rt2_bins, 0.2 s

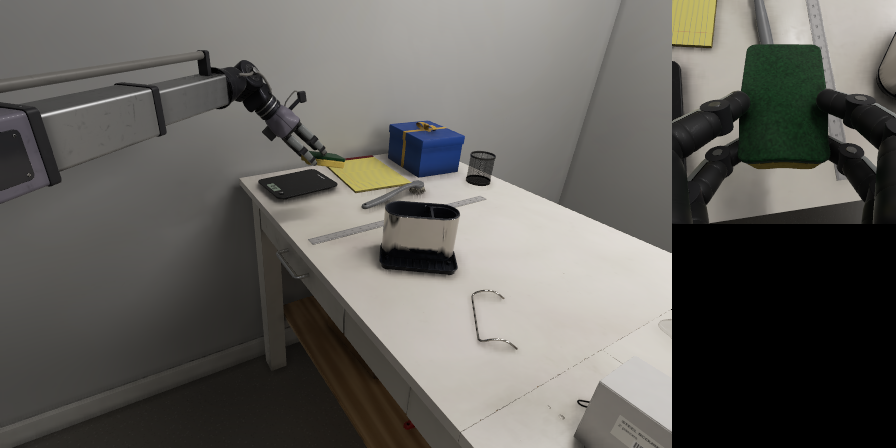R 568 -799 1051, -15 -65 -74, -99 9 12, 44, tips 18 -30 147, 18 30 146, -18 30 147, -18 -30 147. Camera -348 -359 1394, 77 -43 -48, -48 -88 2

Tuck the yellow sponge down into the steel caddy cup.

0 114 121 120 149 151 180 165 128 128 128 128 128 128 128 128 128 128 128 128
